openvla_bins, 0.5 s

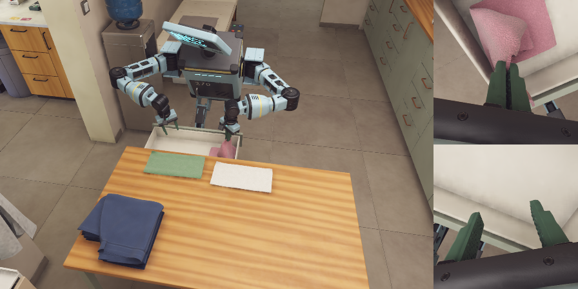R -259 -83 1831, 19 67 71, -91 40 -13, 59. L 61 -34 1756, -8 71 70, -64 -57 51, 3. Base. Camera 2033, 0 -72 -69

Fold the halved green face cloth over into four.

128 128 128 128 128 128 136 119 113 123 127 131 125 0 128 128 128
